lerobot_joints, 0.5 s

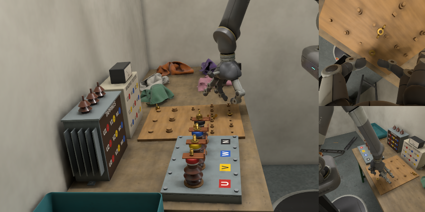R joints -16 30 -26 131 25 29 10, 447 -54 79, -1 0 -100, 58 -82 -1, 27, tips 0 -26 158, 30 124 157, 0 24 160, -30 122 160. Torso joints 797. Camera 546 1253 573, 14 -93 -35, -99 -11 -10
{"j1.pos": -15.9, "j2.pos": 30.2, "j3.pos": -26.3, "j4.pos": 131.3, "j5.pos": 24.9, "j6.pos": 29.0, "j7.pos": 10.5, "grip.pos": 18, "thumb_x.pos": 0.0, "thumb_y.pos": -26.4, "thumb_z.pos": 158.0, "index_x.pos": 30.3, "index_y.pos": 124.4, "index_z.pos": 157.2, "middle_x.pos": 0.0, "middle_y.pos": 24.2, "middle_z.pos": 159.8, "ring_x.pos": -30.3, "ring_y.pos": 121.8, "ring_z.pos": 159.6, "t1.pos": 797.1}

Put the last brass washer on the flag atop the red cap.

{"j1.pos": -14.7, "j2.pos": 31.5, "j3.pos": -25.1, "j4.pos": 131.2, "j5.pos": 26.4, "j6.pos": 27.4, "j7.pos": 9.8, "grip.pos": 18, "thumb_x.pos": 0.0, "thumb_y.pos": -26.5, "thumb_z.pos": 158.3, "index_x.pos": 30.3, "index_y.pos": 125.3, "index_z.pos": 156.9, "middle_x.pos": 0.0, "middle_y.pos": 24.0, "middle_z.pos": 160.6, "ring_x.pos": -30.3, "ring_y.pos": 125.0, "ring_z.pos": 156.4, "t1.pos": 797.1}
